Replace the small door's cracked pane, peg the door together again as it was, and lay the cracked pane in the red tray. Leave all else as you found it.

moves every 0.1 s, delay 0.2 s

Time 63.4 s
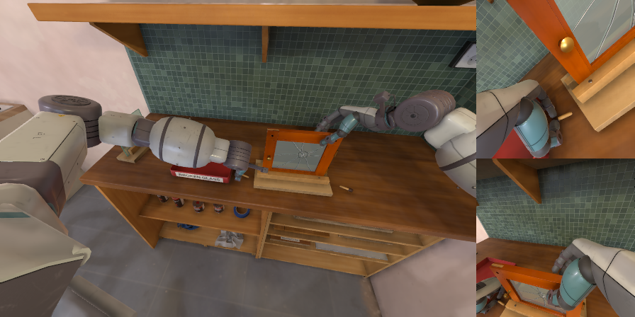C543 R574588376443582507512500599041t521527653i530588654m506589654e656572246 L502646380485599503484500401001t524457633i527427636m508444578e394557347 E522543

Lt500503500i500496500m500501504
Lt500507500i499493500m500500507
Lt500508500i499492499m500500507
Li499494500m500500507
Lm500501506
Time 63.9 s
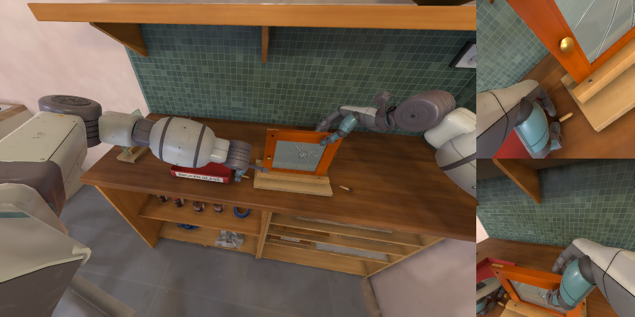C543 R574588376443582507512500599041t521527653i530588654m506589654e656572246 L502646380485599503484500401008t524462633i526421635m508445584e394557347 E522543

L500499500m500501506
L500496500
L500492500
L500487500
L500483500e498490501
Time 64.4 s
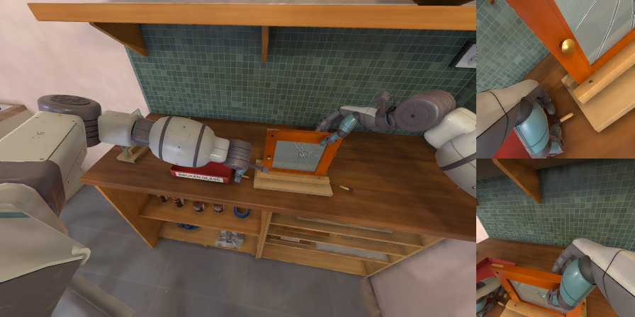C543 R574588376443582507512500599041t521527653i530588654m506589654e656572246 L502645380485599503484500401014t524466633i526417635m508446593e394557347 E522543

L500479500e498488501
L500478500e497489500
L500480500
L500485500
L500491500
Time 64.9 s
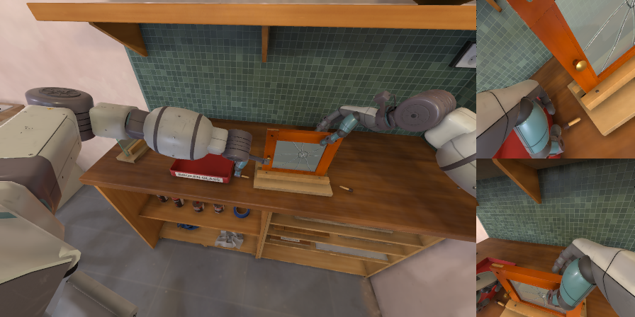C543 R574588376443582507512500599041t521527653i530588654m506589654e656572246 L502633380485599503484501401014t524466633i526417635m508446593e392551347 E522543

L500495500
hold
L500499500
hold
hold
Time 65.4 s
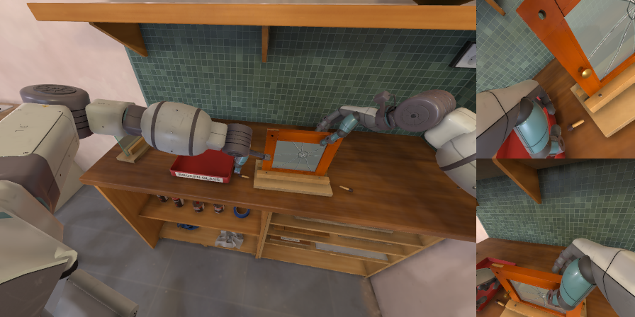C543 R574588376443582507512500599041t521527653i530588654m506589654e656572246 L501631380485599503484500401014t524466633i526417635m508446593e392550347 E522543

Lt500501502i500499502m500500501
Lt500508510i499489512m499499514
Lt501524519i500472519m498487538
Lt499536517i502462514m498453555
Lt500537507i505469504m498429543
Lt497523500i505487500m500449520
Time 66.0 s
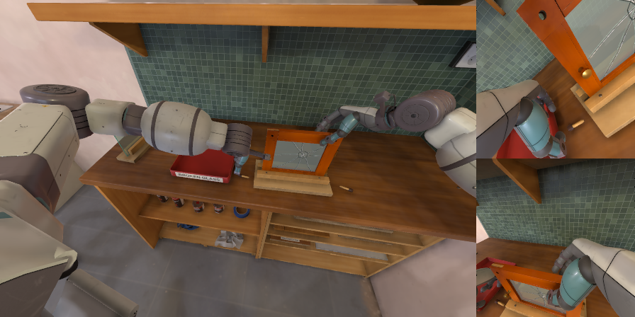C543 R574588376443582507512500599041t521527653i530588654m506589654e656572246 L501631380485599503484500401062t524491652i525387655m506430635e392550347 E522543

Li503494499m500471502
Lt498503499m500488499
hold
L500499500t500494501i500503501m500505500
L500495500500500499500t500490501i500507501m500511500
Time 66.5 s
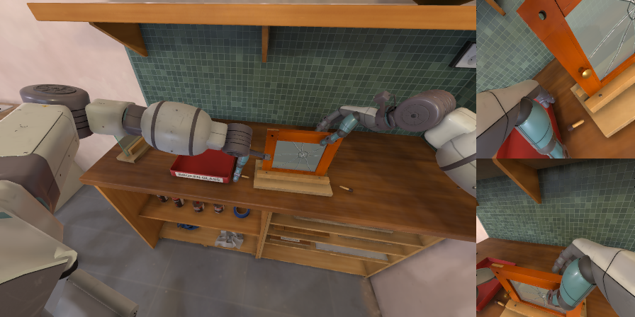C543 R574588376443582507512500599041t521527653i530588654m506589654e656572246 L501631380485599503484500401119t522513652i530371654m506372654e392550347 E522543

L499489500499500497500t500488501i500509501m500512500
L498481499499500495500t500489500i500509499m500510500
L497473499499499493500t500490500m500510500e483488491
L496465499499499491500t500490500i500505499m500511500e478485487
L495458499498500489500t500489500i500507500m500511500e473486483
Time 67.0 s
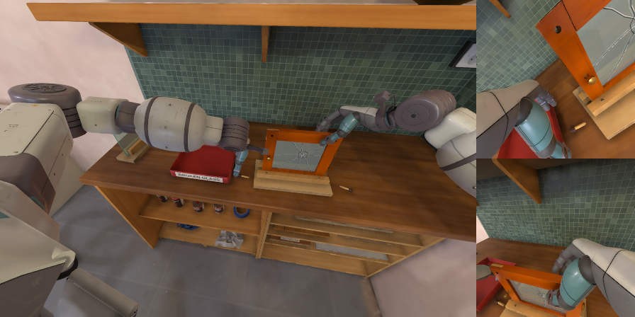C543 R574588375443582507512500599041t521527653i530588654m506589654e656572246 L501625380490599502484500401093t522498653i530384655m506386654e389549345 E522543

L494455498498500488500t500489500i500509500m500511500e472487481
L494455498498499488500t500491500i500510500m500505500e474488482
L495452499498499488500t500497500i500510500m500504500e475488481
L497454499497500488500t500498500i500505500e478489482
L499455500498500488500i500505500e481490484
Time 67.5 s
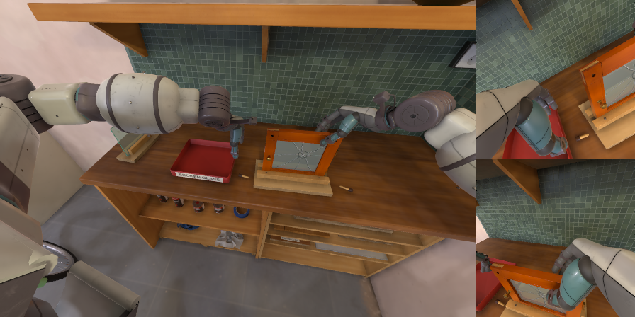C543 R574588376443582507512500599041t521527653i530588654m506589654e656572246 L499599379512599499485501401063t522483653i530398655m506401655e374540335 E522543

L503460499498500488500t500495500m500502500e486493488
L511462500498499487500t500501500i500501500m500501500e493494494
L519467502498499487500t499500500i500501500e501495500
L527473503498500488500e508497507
L534479503498500489500e515498513
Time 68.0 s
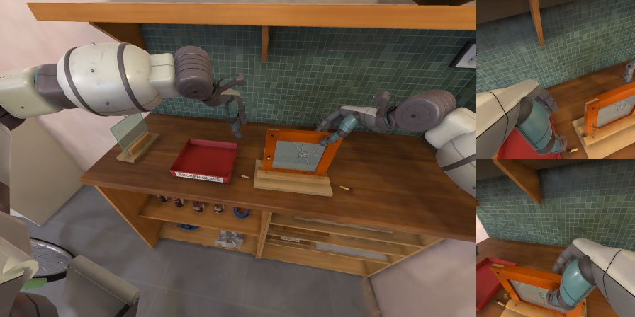C543 R574588375443582507512500599041t521527653i530588654m506589654e656572246 L503579379533594496486501401058t522481653i530402655m506403654e368537329 E522543

L539488503498499489500e521501518
L541493503499499490500e523502519
L540499502499500491500
L537502501499500493500
L530506501499500495500
